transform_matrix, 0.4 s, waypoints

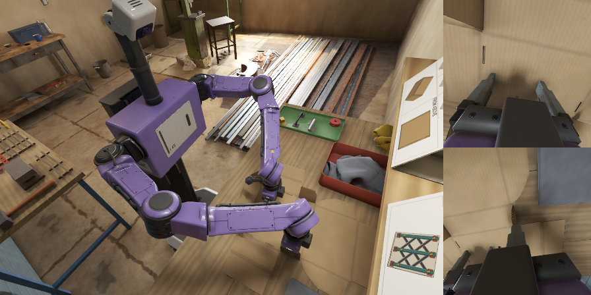R 641 -145 97, 2 0 -100, 3 -100 0, 0. L 520 23 16, 9 0 -100, 4 -100 0, 90. Base. Camera 649 -418 815, -44 56 -71, 85 51 -13
right matrix: 0.999 0.029 0.024 0.641 0.029 -1.000 0.003 -0.145 0.024 -0.002 -1.000 0.097; gripper: 0.000
left matrix: 0.995 0.040 0.090 0.520 0.039 -0.999 0.003 0.023 0.091 0.000 -0.996 0.016; gripper: 0.090
base: 0.000 0.000 0.000

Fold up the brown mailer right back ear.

right matrix: 0.969 0.028 0.245 0.696 0.028 -1.000 0.005 -0.141 0.245 0.002 -0.970 0.063
left matrix: 0.996 0.039 0.086 0.519 0.039 -0.999 0.003 0.024 0.086 0.000 -0.996 0.000
